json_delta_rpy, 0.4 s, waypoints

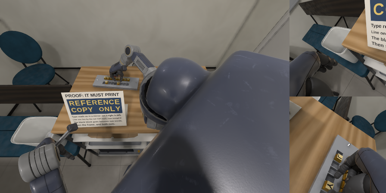R 489 -473 61, -2 5 -100, 93 36 0, 13, tips 15 27 124, 15 66 125, 6 44 71, -10 41 64, -21 39 59. L 428 3 97, 0 0 -100, -100 0 0, 96, tips 15 12 123, 21 -106 124, 4 -106 125, -13 -107 122, -28 -104 102. Base. Head -62 54. Camera 67 -67 639, 27 -52 -81, -88 -47 0

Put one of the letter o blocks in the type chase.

{"right": {"position": {"x": -30.7, "y": -10.8, "z": 15.5}, "rotation": {"roll": -0.4, "pitch": -0.2, "yaw": -13.3}, "thumb": {"thumb_x": 0.1, "thumb_y": -0.3, "thumb_z": 0.0}, "index": {"index_x": -0.1, "index_y": -1.1, "index_z": -0.2}, "middle": {"middle_x": -0.1, "middle_y": -0.1, "middle_z": 3.2}, "ring": {"ring_x": 0.0, "ring_y": -1.0, "ring_z": 1.0}, "little": {"little_x": 0.2, "little_y": 0.0, "little_z": 0.3}}, "left": {"position": {"x": -0.1, "y": 0.0, "z": -0.2}, "rotation": {"roll": 0.0, "pitch": 0.1, "yaw": 0.0}}, "base": {"forward": 0.2, "left": 0.0, "turn_left": 0.0}, "head": {"pan": 0.1, "tilt": 0.0}}
